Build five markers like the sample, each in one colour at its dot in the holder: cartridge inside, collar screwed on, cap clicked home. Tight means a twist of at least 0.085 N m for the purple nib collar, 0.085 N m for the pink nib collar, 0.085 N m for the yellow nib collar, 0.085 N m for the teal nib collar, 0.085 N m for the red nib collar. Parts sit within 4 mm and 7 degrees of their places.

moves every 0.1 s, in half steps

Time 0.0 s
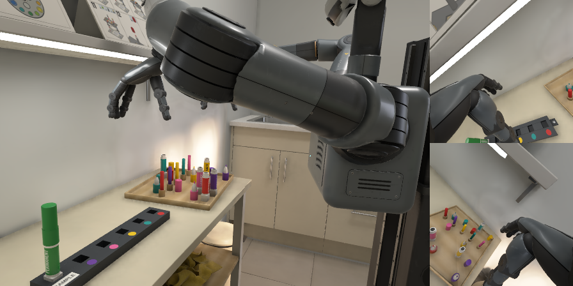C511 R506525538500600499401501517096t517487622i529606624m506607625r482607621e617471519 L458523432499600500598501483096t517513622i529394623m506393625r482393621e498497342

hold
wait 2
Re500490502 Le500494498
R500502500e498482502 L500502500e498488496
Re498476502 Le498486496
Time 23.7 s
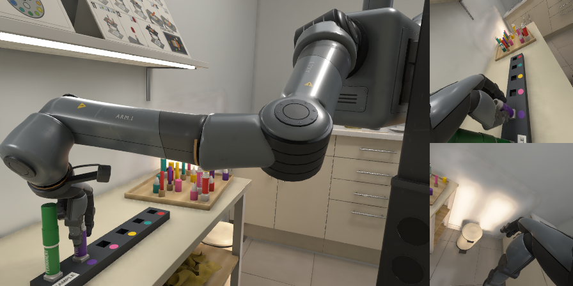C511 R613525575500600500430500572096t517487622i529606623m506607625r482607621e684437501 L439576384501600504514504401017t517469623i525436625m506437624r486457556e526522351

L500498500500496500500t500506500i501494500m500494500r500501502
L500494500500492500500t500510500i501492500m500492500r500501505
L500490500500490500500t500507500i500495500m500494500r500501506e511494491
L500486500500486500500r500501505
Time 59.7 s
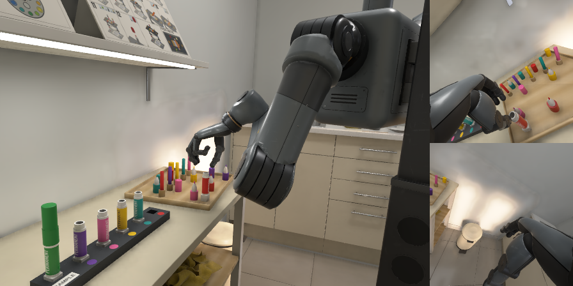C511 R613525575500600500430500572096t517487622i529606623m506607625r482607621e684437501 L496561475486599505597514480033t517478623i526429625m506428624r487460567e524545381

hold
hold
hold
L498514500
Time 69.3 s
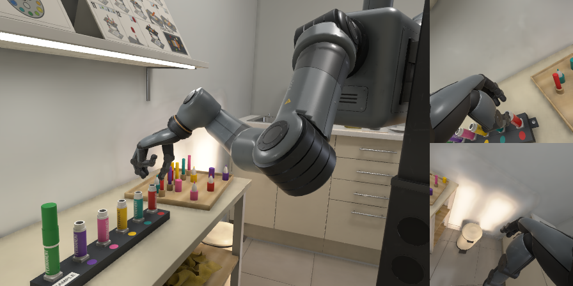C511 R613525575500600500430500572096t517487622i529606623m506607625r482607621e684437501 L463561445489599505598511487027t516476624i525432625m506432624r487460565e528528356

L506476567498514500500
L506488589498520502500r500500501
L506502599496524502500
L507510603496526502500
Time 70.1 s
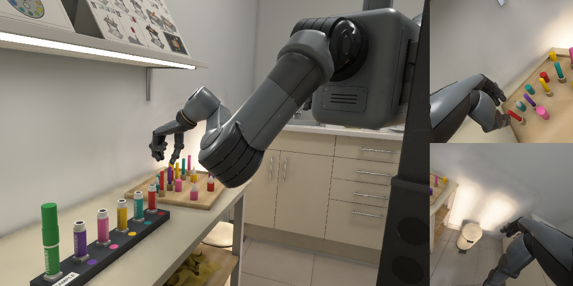C511 R613525575500600500430500572096t517487622i529606623m506607625r482607621e684437501 L466561482487599504589513456027t516475624i525432625m506432624r487460567e508535383

L507512575502516502500
L505508552502510502500
L502504528
hold
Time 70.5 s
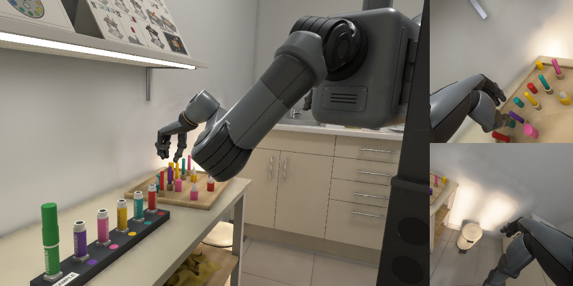C511 R613525575500600500430500572096t517487622i529606623m506607625r482607621e684436501 L467563497486599505584514447027t516475624i525432625m506432624r487460567e505536392

hold
hold
hold
L502520500
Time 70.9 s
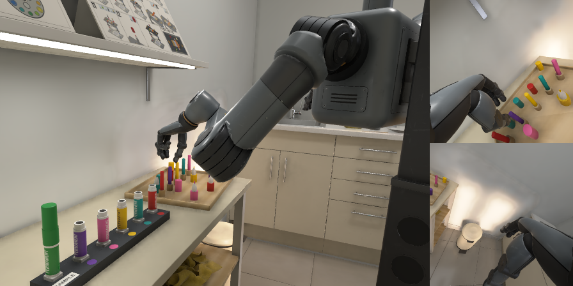C511 R613525575500600500430500572096t517487622i529606623m506607625r482607621e684437501 L467563497486599505584515447027t516475624i525432625m506432624r487460567e505536392

L502538498
L502542498
L502536500
L500522500
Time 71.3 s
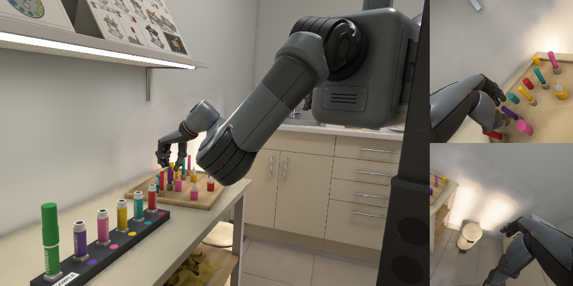C511 R613525575500600500430500572096t517487622i529606623m506607625r482607621e684437501 L467570496486599505584514447027t516475624i525432625m506432624r487460567e507538391

hold
hold
hold
Lt501496501i500503500m500503501
Li499506499m500505498
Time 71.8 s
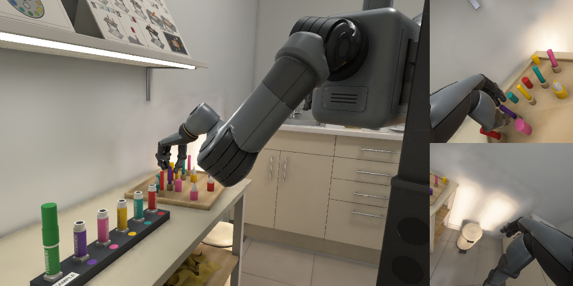C511 R613525575500600500430500572096t517487622i529606623m506607625r482607621e684437501 L467572497486599505584515447024t517474624i525433625m506433625r487460567e507538391

Lt501495501m500506498
Lt501493500i499506499m500506498
Lt502492499i499506498m500505498
Lt501493499i500506498m500505498
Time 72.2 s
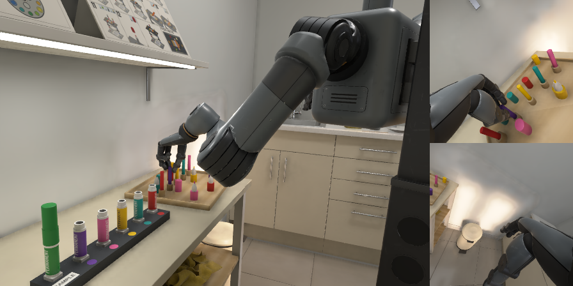C511 R613525575500600500430500572096t517487622i529606623m506607625r482607621e684437501 L467572497486599505584515447010t518467624i525440624m506440622r487460567e507538391

Li500506498m500505499
Li500505499m500504499
Lt501496499i500505498m500504499
Lt501493499i500506498m500505498
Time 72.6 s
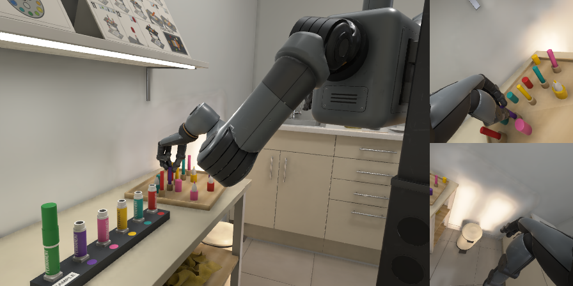C511 R613525575500600500430500572096t517487622i529606623m506607625r482607621e684437501 L467572497486599505584515447004t519465624i524445622m506444621r487460567e507538391

Lt502491498
Lt502490497i500506497m500505497
L500498500m500505497
L500486500
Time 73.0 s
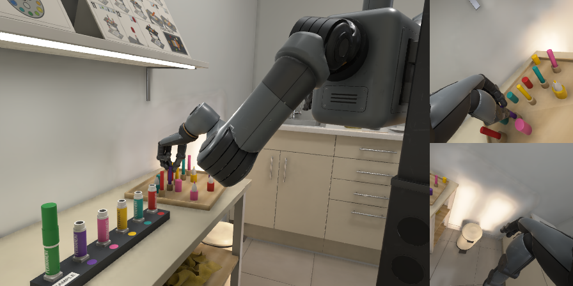C511 R613525575500600500430500572096t517487622i529606623m506607625r482607621e684437501 L467572496486599505584514447002t520465624i524446621m506445620r487460567e507538391

L498468500
L498444500e482486503
L498428500e476482506
L498426494
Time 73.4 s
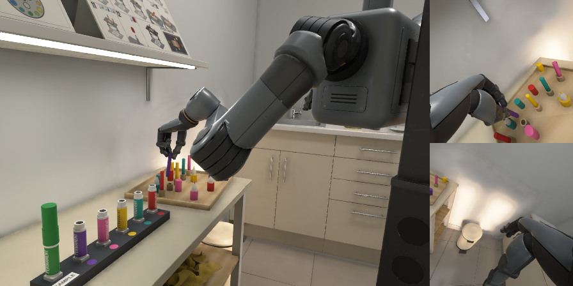C511 R613525575500600500430500572096t517487622i529606623m506607625r482607621e684437501 L467559496486599506584515447002t520465624i524447621m506446620r487460567e504536392

L495432480
L491442455498502498500
L484456431
L478470412498502498500
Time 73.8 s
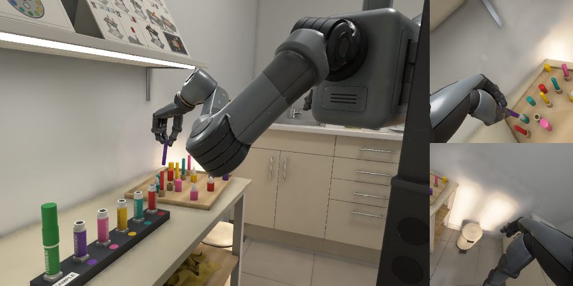C511 R613525575500600500430500572096t517487622i529606623m506607625r482607621e684437501 L464548485487599505583514446002t520465624i524447621m506446620r487460567e503532385

L476482402
L474490398498502498500
L475494396498502496500
L474494398498502498500
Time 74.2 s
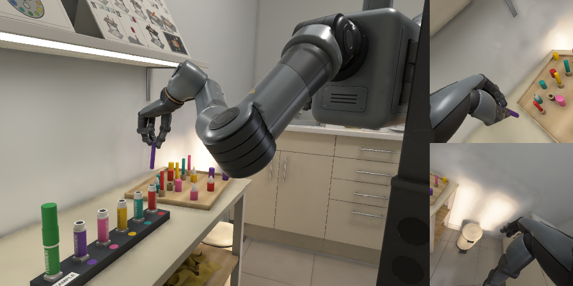C511 R613525575500600500430500572096t517487622i529606623m506607625r482607621e685437501 L459546462489599504583511445002t520465624i524447621m506446620r487460567e510526366

L475494396496502498500
L475494396496502498500
L475494396498502496500
L475494396498502496500
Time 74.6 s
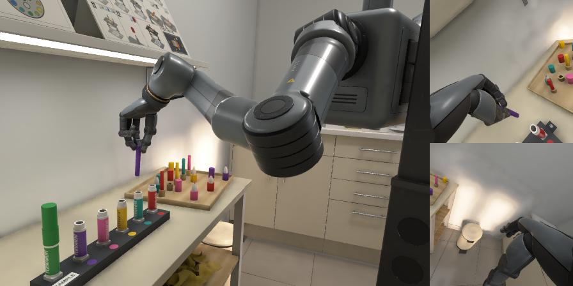C511 R613525575500600500430500572096t517487622i529606623m506607625r482607621e685437501 L453544440492600503582509443002t520465624i524447621m506446620r487460567e524521351

L472494398496502498500
L472496398496502498500e546476467
L474496398496502498500
L475494396496502498500
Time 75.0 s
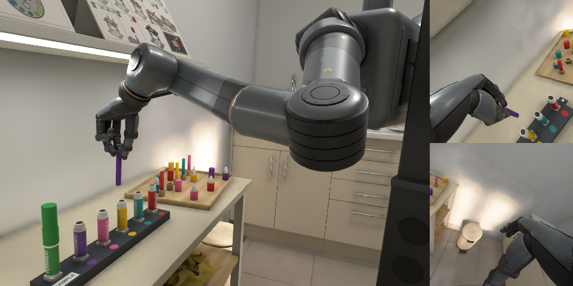C511 R613525575500600500430500572096t517487622i529606623m506607625r482607621e685437501 L447543417493600501581506441002t520465624i524447621m506446620r487460567e535516344

L475494396498502498500
L475496396498502496500
L474500400
L476508408498502498500
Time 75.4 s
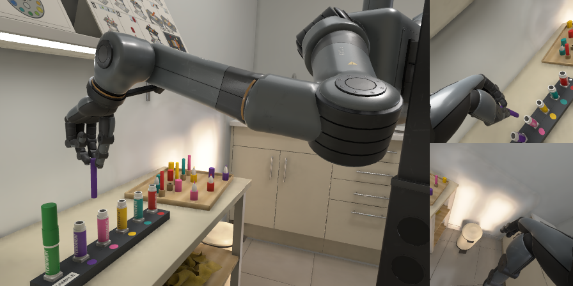C511 R613525575500600500430500572096t517487622i529606623m506607625r482607621e685437501 L442542397495600501580504440002t520465624i524447621m506446620r487460567e541514341

L481518423
L487522449498500500500
L494524474
hold
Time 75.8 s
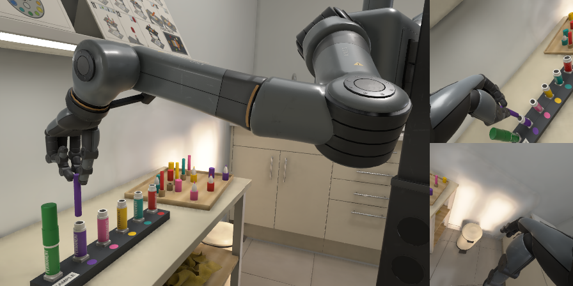C511 R613525575500600500430500572096t517487622i529606623m506607625r482607621e684437501 L439547385496600500579503439002t520465624i524447621m506446620r487460567e543514340

L500504498
hold
hold
L500506504494500498500
L502512504490500495500
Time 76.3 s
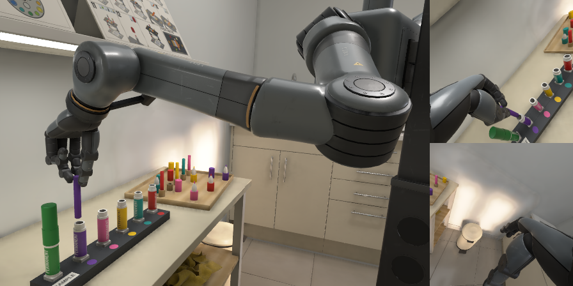C511 R613525575500600500430500572096t517487622i529606623m506607625r482607621e684437501 L439548385496600498579502439002t520465624i524447621m506446620r487460567e543513340

L502508502492500495500
L502504502
L500504500
L500506500
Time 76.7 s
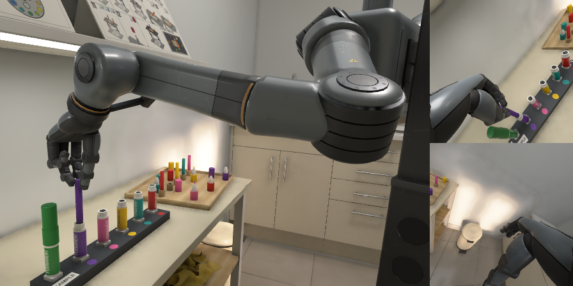C511 R613525575500600500430500572096t517487622i529606623m506607625r482607621e684437501 L440550385498600494579498439002t520465624i524447621m506446620r487460567e541513340

L500508500
L500508500
hold
hold
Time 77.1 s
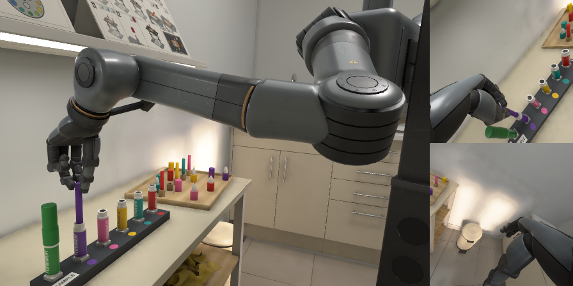C511 R613525575500600500430500572096t517487622i529606623m506607625r482607621e684437501 L440551385498600494579498439002t520465624i524447621m506446620r487460567e542513340

hold
L500508500
L500516500
L500524500
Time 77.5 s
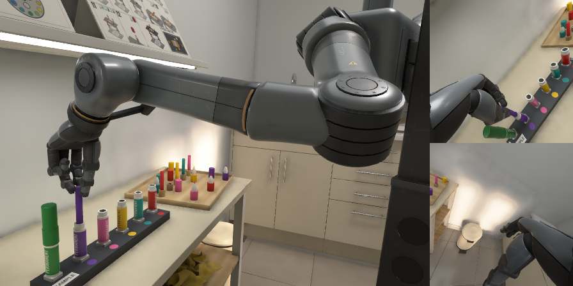C511 R613525575500600500430500572096t517487622i529606623m506607625r482607621e684437501 L440553385498600494579498439002t520465624i524447621m506446620r487460567e542514341

L500532500
L500540500
L500542500
L502538500
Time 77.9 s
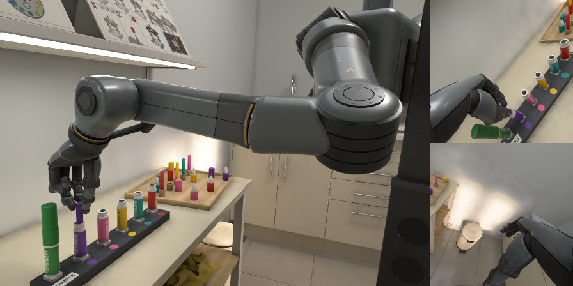C511 R613525575500600500430500572096t517487622i529606623m506607625r482607621e684437501 L440562385498600494579498439002t520465624i524447621m506446620r487460567e543516342

L500532500
L500524500
L500516500
L502508500
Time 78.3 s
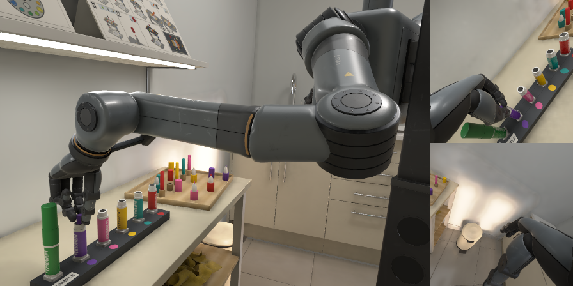C511 R613525575500600500430500572096t517487622i529606623m506607625r482607621e684437501 L440567385498600494579498439002t520465624i524447621m506446620r487460567e543518343

L500502500
L500500500
hold
Lt499499500i500502500m500503499
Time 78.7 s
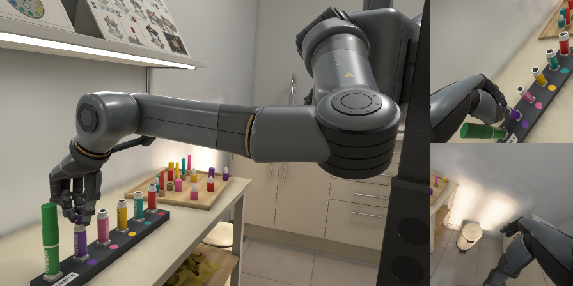C511 R613525575500600500430500572096t517487622i529606623m506607625r482607621e684437501 L440567385498600494579498439002t520465624i524447621m506446620r487460567e543518343

L500500500t500499500i500501500m500501500
Lt500500499i500499500m500499500
Lt500500499m500498500
Lt500501500i500498500m500497500
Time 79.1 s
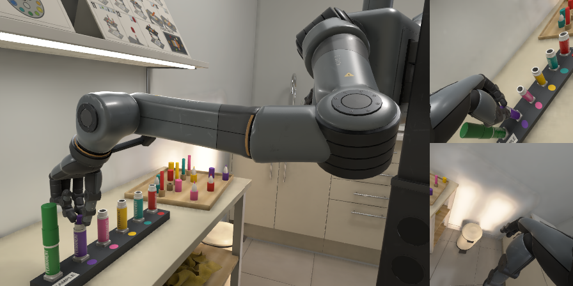C511 R613525575500600500430500572096t517487622i529606623m506607625r482607621e684437501 L440567385498600494579498439005t520467624i524445621m506444620r487460567e543518343

L500498500t500502500i500497500m500497500
L500494500t500507500i501492501m500493501
L500478500t499509500i501489503m500490503
L500460502t498507499i501491502
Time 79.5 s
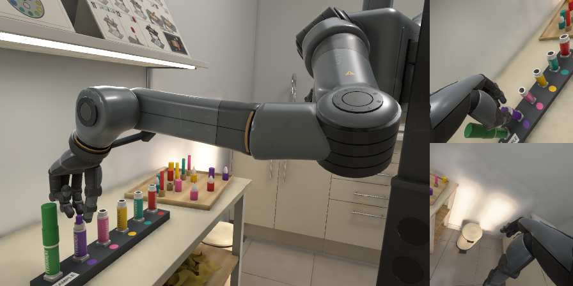C511 R613525575500600500430500572096t517487622i529606623m506607625r482607621e684437501 L440564385498600494580498439022t519474624i525436623m506435622r487460567e543517342

L503450514t498503500i500495502m500495503
L508450531i500498501e493482492
L515460555t499500500i500499501m500499501
L519474577500500502500i500499500m500499500
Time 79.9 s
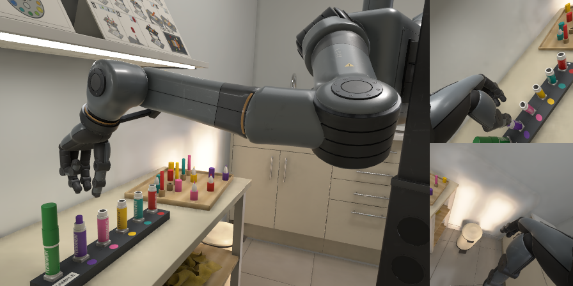C511 R613525575500600500430500572096t517487622i529606623m506607625r482607621e684437501 L442554394498600494580498439027t517475624i525432625m506432624r487460567e541514341

L524488596502500502500
L526500602
L527506606502500502500
L527508606504500502500
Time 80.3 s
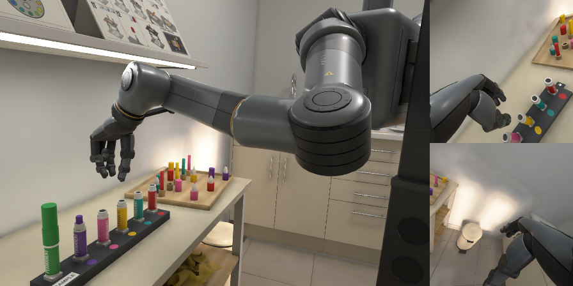C511 R613525575500600500430500572096t517487622i529606623m506607625r482607621e684437501 L448554417496600495580500440027t517475624i525432625m506431624r487460567e536518344

L527508604504500502500
L525508604
L525506606504502502500
L527508604504502504500
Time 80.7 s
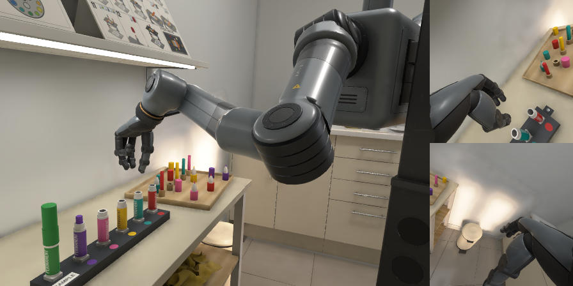C511 R613525575500600500430500572096t517487622i529606623m506607625r482607621e684437501 L454556440495600498579503439027t517475624i525432625m506431624r487460567e527523351

L527508604
L527508606504500502500
L527508604504500502500
L527508604504500502500
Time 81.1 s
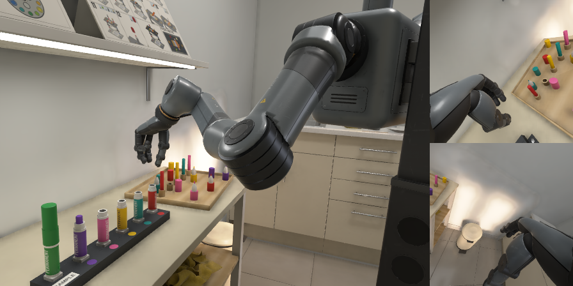C511 R613525575500600500430500572096t517487622i529606623m506607625r482607621e684437501 L460557463492600499579506439027t517475624i525432625m506431624r487460567e517530364

L527506604504500502500
L527508604504500504500
L527508604
L527508604504502502500
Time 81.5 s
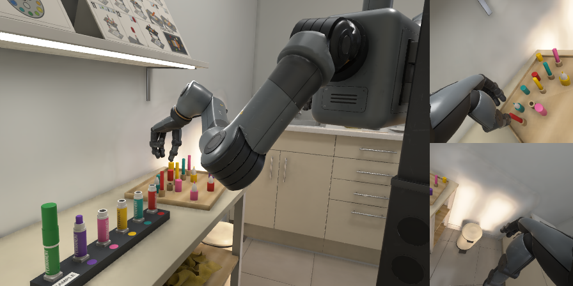C511 R613525575500600500430500572096t517487622i529606623m506607625r482607621e684437501 L466559486490600501579508440027t517475624i525432625m506431624r487460567e510537382

L527508604504502502500
L527508604504500502500
L525506604
L525506604502500502500
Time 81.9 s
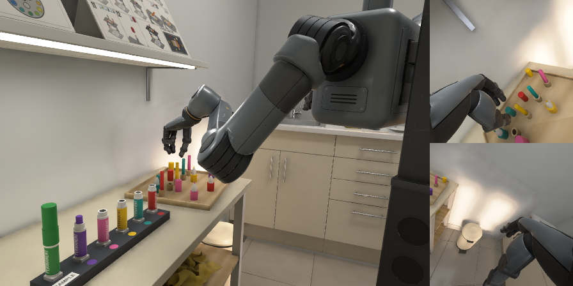C511 R613525575500600500430500572096t517487622i529606623m506607625r482607621e684437501 L471561509489599503579510440027t517475624i525432625m506431624r487460567e507540403

L527508606504500504500
L527508604e500492588
L526508600
L524506592504502502500
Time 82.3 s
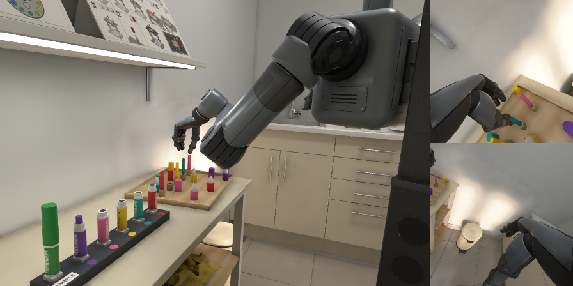C511 R613525575500600500430500572096t517487622i529606623m506607625r482607621e684437501 L477563532487599504579512440027t517475624i525432625m506431624r487460567e507539424

L519506573
L513504553
L506502526
hold
